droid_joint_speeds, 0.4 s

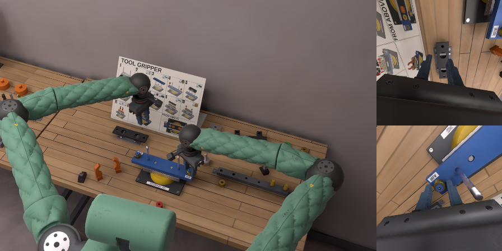R joints 98 24 -100 112 -87 81 -65, 653 63 98, 0 0 -100, 48 88 0, 33. L joints 107 53 -111 99 -81 81 -64, 810 343 134, 0 0 -100, -95 30 0, 33. Torso joints 597. Base. Camera -379 -325 1566, 63 24 -74, 36 -93 0

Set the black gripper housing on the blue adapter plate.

[-0.01, 0.00, 0.00, 0.00, 0.00, -0.01, -0.07, 1.00, 0.00, 0.00, 0.00, 0.00, 0.00, 0.00, 0.00, 0.70, 0.000, 0.000, 0.000, 0.000]
